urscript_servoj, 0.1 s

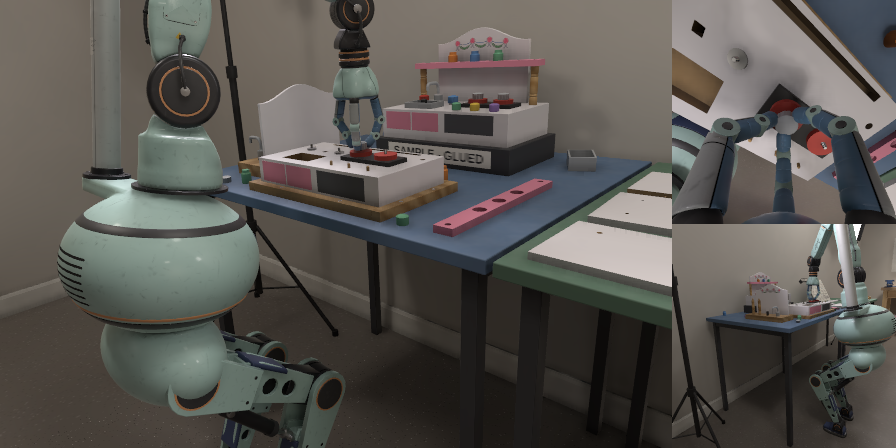R joints 24 -3 134 11 38 50, 274 -117 871, 3 3 -100, 13 -99 -2, 20, tips 0 -16 146, 20 8 147, -14 7 145. Torso joints 156. Base. Camera -486 -850 1060, 64 69 -32, 72 -70 -7
servoj([0.4236, -0.0591, 2.3471, 0.1884, 0.6665, 0.8762])
rq_move(220)
set_thumb([0.000, -0.016, 0.146])
set_index([0.020, 0.008, 0.147])
set_middle([-0.014, 0.007, 0.145])
set_torso([0.156])
set_base([0.000, 0.000, 0.0000])

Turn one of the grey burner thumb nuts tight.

servoj([0.4135, -0.0675, 2.3529, 0.1636, 0.6598, 1.3978])
rq_move(246)
set_thumb([0.001, 0.000, 0.137])
set_index([-0.009, 0.000, 0.131])
set_middle([0.006, -0.001, 0.133])
set_base([0.000, 0.000, -0.0001])
